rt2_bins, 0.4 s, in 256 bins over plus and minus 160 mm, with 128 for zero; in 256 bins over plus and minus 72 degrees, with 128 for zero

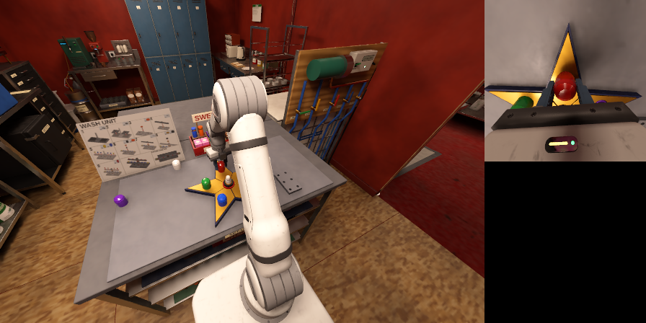R 584 -51 947, 0 0 -100, 12 -99 0, 41. Base. Camera -2 113 1529, 66 -32 -68, -44 -90 0

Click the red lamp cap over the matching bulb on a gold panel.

0 128 128 114 128 128 108 187 128 128 128
